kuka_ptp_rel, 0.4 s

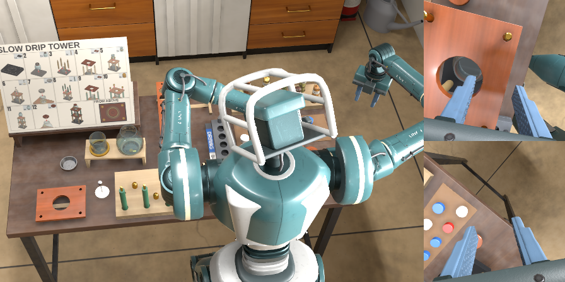R joints 109 72 -113 97 -85 84 -121, 439 -418 220, -1 0 -100, -58 -81 0, 44. L joints 95 -2 -103 108 -92 68 21, 279 -114 173, -1 -16 -99, -100 -1 1, 47. Torso joints 412. Base. Camera -739 278 1708, 58 -9 -81, -12 -99 3

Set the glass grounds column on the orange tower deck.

R: PTP_REL {A1 0.02, A2 -0.04, A3 0.01, A4 0.02, A5 0.00, A6 0.03, A7 0.06}
L: PTP_REL {A1 4.35, A2 9.49, A3 3.52, A4 8.22, A5 4.10, A6 3.71, A7 3.03}
L: GRIP(79.8)
